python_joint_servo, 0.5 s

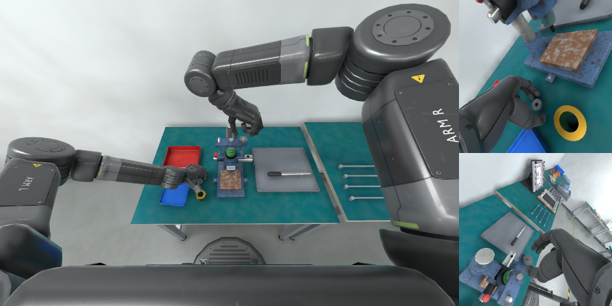R joints 111 4 -107 87 101 -112 162, 431 -46 1087, 0 0 -100, 7 -100 0, 34, tips 15 22 124, 23 71 126, 6 71 125, -10 40 66, -22 39 60. L joints 75 40 -126 101 11 -32 86, 420 146 756, -1 0 -100, -87 50 0, 41, tips 15 -19 125, 24 -75 125, 6 -75 125, -10 -40 66, -21 -39 59. Torso joints 358. Base. Head 0 52. Camera 70 2 1443, 61 0 -79, 0 -100 0
right.servo_j([1.929, 0.072, -1.874, 1.511, 1.757, -1.950, 2.824])
right.gripper.move(0.034)
right.move_thumb(0.015, 0.022, 0.124)
right.move_index(0.023, 0.071, 0.126)
right.move_middle(0.006, 0.071, 0.125)
right.move_ring(-0.010, 0.040, 0.066)
right.move_little(-0.022, 0.039, 0.060)
left.servo_j([1.301, 0.697, -2.195, 1.758, 0.200, -0.564, 1.503])
left.gripper.move(0.041)
left.move_thumb(0.015, -0.019, 0.125)
left.move_index(0.024, -0.075, 0.125)
left.move_middle(0.006, -0.075, 0.125)
left.move_ring(-0.010, -0.040, 0.066)
left.move_little(-0.021, -0.039, 0.059)
torso.move(0.358)
base.move(0.000, 0.000, 0.000)
head.move(-0.001, 0.908)

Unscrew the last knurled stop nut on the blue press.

right.servo_j([1.959, 0.035, -2.003, 1.523, 1.808, -1.821, 2.833])
right.move_thumb(0.014, 0.022, 0.124)
right.move_index(0.023, 0.072, 0.126)
right.move_little(-0.021, 0.039, 0.060)
left.servo_j([1.421, 0.751, -2.201, 1.886, 0.334, -0.610, 1.412])
left.move_thumb(0.015, -0.020, 0.125)
left.move_index(0.024, -0.074, 0.125)
left.move_ring(-0.010, -0.040, 0.065)
torso.move(0.359)
